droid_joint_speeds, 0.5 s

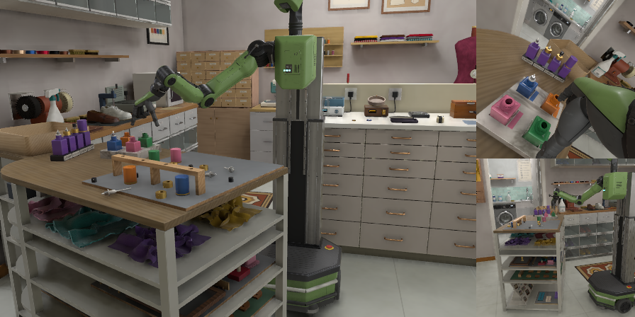R joints 34 42 79 -105 68, 516 -559 1010, 2 -1 -100, 0 -100 1, 70, tips 15 -12 123, 16 104 124, 6 44 77, -10 40 66. Torso joints 748. Base. Camera 2022 306 1260, -93 -28 -24, -29 96 -2

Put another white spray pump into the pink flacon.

[0.00, 0.00, 0.00, 0.00, 0.00, 0.26, 0.000, 0.000, 0.000, 0.000, 0.000, 0.000, 0.002, 0.001, -0.003, 0.000, 0.000, 0.000, 0.000, 0.000, 0.000, 0.056]
